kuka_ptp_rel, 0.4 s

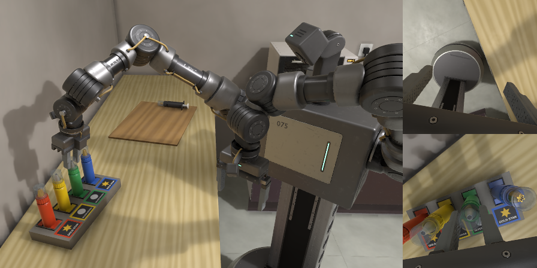R joints -39 140 18 83 -64 27 13, 535 -573 168, 6 -22 -97, -97 -25 0, 29. L joints 138 -5 -105 105 -56 40 -154, 383 -44 213, 0 0 -100, 0 -100 0, 110. Torso joints 622. Base. Camera 938 256 742, -69 -53 -49, -62 79 1

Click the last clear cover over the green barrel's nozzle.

R: PTP_REL {A1 0.49, A2 0.31, A3 -0.10, A4 -0.16, A5 -0.42, A6 0.50, A7 -0.25}
R: GRIP(45.3)
L: PTP_REL {A1 0.01, A2 0.22, A3 0.17, A4 0.47, A5 0.04, A6 -0.24, A7 0.31}
